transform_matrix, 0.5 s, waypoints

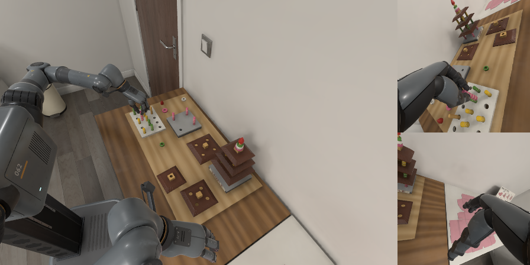R 561 -340 1095, 0 -1 -100, 96 -30 1, 96, tips 17 -13 122, 29 106 123, 6 107 125, -18 107 121. L 449 318 949, 2 0 -100, -92 39 -2, 5, tips 16 -35 124, 24 -56 125, 6 -57 125, -13 -40 61. Base. Camera 530 -440 1664, 19 61 -77, 97 -24 5
right matrix: 0.296 0.955 0.002 0.561 0.955 -0.296 -0.011 -0.340 -0.009 0.005 -1.000 1.095; gripper: 0.096; thumb: 0.017 -0.013 0.122; index: 0.029 0.106 0.123; middle: 0.006 0.107 0.125; ring: -0.018 0.107 0.121
left matrix: -0.393 -0.919 0.019 0.449 -0.919 0.393 -0.001 0.318 -0.007 -0.018 -1.000 0.949; gripper: 0.005; thumb: 0.016 -0.035 0.124; index: 0.024 -0.056 0.125; middle: 0.006 -0.057 0.125; ring: -0.013 -0.040 0.061
base: 0.000 0.000 0.000

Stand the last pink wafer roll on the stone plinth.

right matrix: 0.288 0.958 0.001 0.562 0.958 -0.287 -0.010 -0.340 -0.009 0.004 -1.000 1.095
left matrix: -0.342 -0.939 0.023 0.507 -0.940 0.342 -0.006 0.303 -0.002 -0.023 -1.000 0.959; gripper: 0.000; thumb: 0.017 -0.041 0.122; index: 0.024 -0.053 0.124; middle: 0.006 -0.055 0.124; ring: -0.013 -0.041 0.059
base: 0.000 0.000 0.001
